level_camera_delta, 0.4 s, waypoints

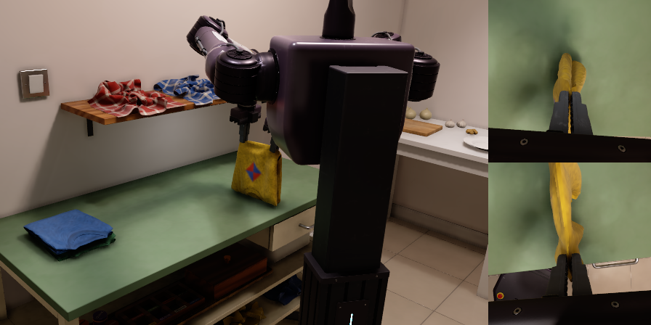R 123 497 1582, -12 97 22, 69 -8 72, 5. L 19 496 1678, -4 99 14, 68 -8 73, 3. Base. Camera 1492, 1 33 94, 100 -4 0

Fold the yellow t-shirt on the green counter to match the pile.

R481523478497499502499 L480523479497500503497 B500500500
